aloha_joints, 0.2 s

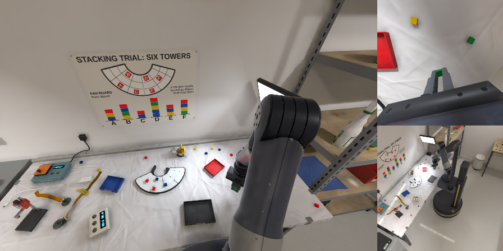R joints 25 36 112 -1 31 18, 372 -144 60, 0 -1 -100, -67 -74 0, 14. Torso joints 470. Base. Head -8 38. Camera 26 141 758, 78 -11 -62, -14 -99 0
[0.428, 0.635, 1.956, -0.011, 0.546, 0.311, 0.12, 0.470, 0.000, 0.000, 0.000, -0.138, 0.662]

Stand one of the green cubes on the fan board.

[0.278, 0.634, 1.939, 0.004, 0.557, 0.423, 0.00, 0.470, 0.000, 0.000, 0.000, -0.138, 0.662]
